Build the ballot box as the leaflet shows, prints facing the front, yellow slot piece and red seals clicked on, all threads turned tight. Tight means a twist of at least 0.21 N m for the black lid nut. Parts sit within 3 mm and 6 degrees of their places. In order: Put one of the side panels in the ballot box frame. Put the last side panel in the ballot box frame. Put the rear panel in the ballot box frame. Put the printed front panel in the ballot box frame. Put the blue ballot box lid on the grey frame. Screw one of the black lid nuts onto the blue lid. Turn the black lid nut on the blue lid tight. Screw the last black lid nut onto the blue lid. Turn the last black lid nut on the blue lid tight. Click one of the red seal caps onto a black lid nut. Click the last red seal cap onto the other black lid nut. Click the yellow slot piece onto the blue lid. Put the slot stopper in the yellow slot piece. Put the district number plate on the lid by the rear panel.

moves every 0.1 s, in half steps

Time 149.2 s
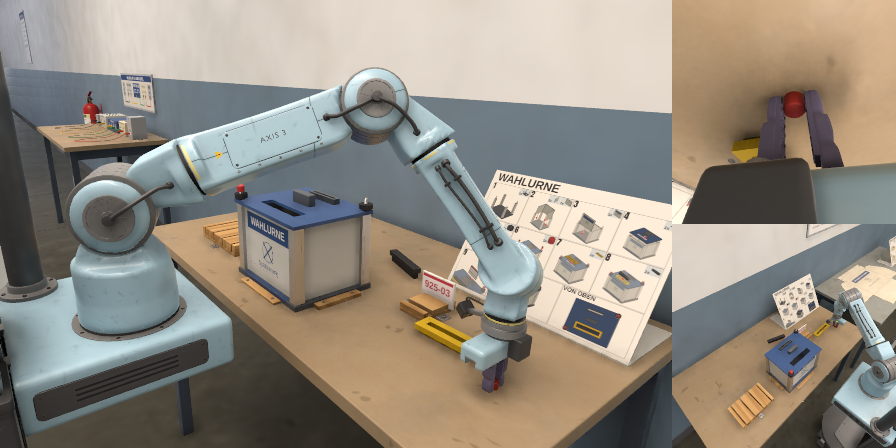C517 R568624424500600501421500439017e514514441

hold
hold
R500484500
R500466502
R494454511
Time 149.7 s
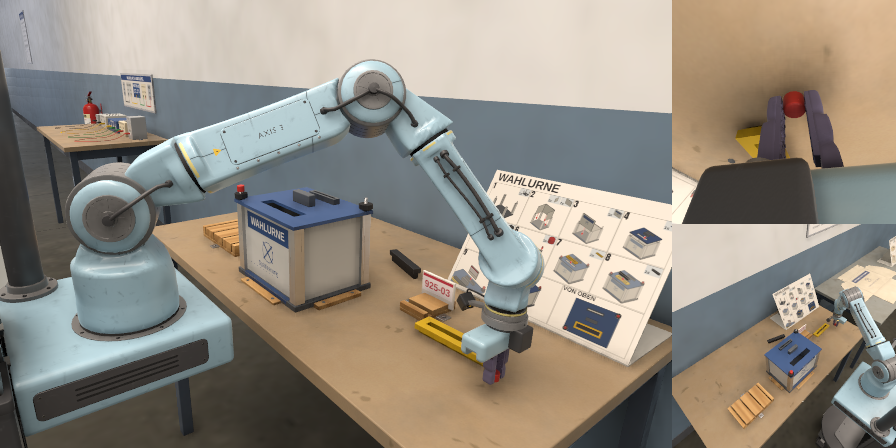C517 R568619424500600501421501439017e513511442

R486450524
R474448548
R463450569
R459452580
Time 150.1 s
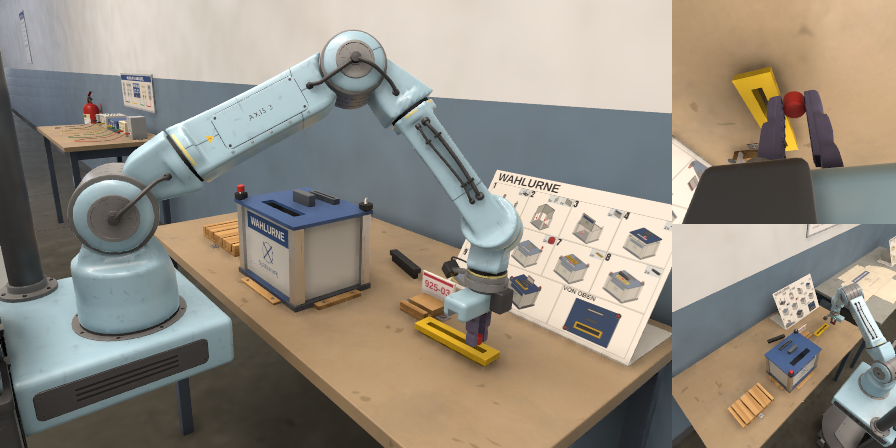C517 R562610434500600501421501439017e506501449

R458452582
R458452582
R459452580
R456452582
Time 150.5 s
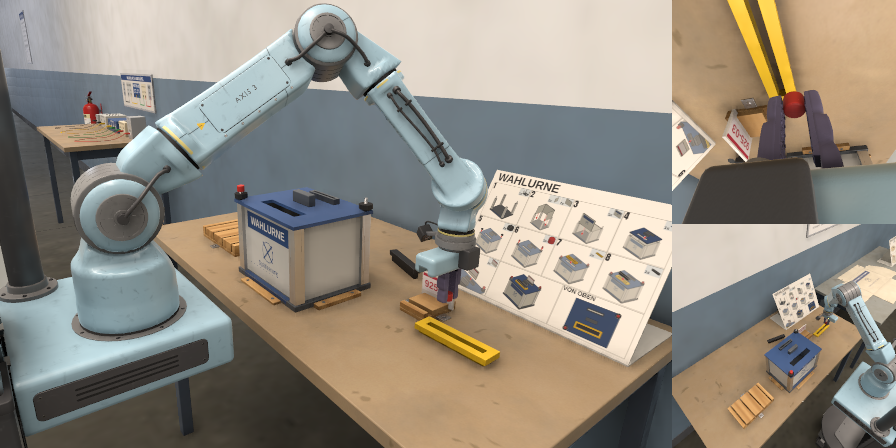C517 R552597454500600501421500439017e495491460

R456450582
R458450582
R459452580
R458452582
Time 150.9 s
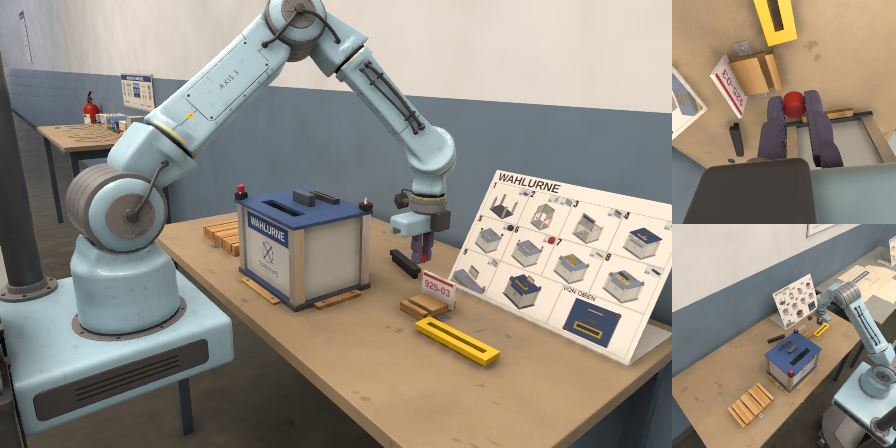C517 R542586472500600501421500439017e482483469

R458452584
R458452582
R459452580
R456450582
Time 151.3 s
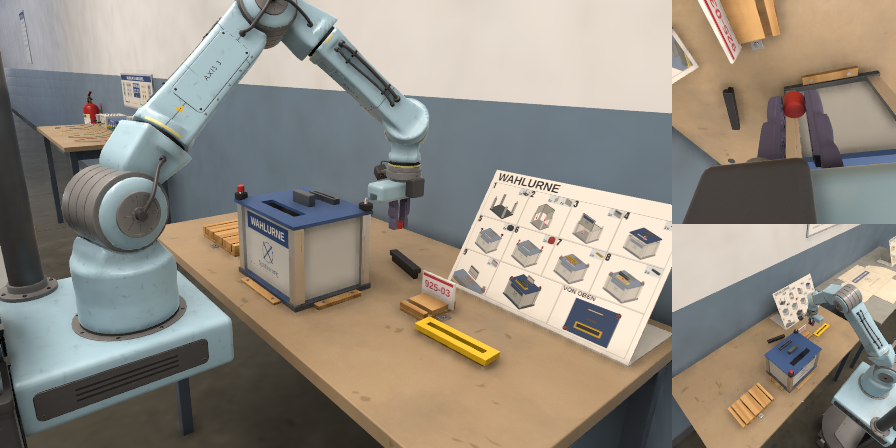C517 R532576490500600500421500439017e469477476

R458450582
R459452580
R459454579
R461456577
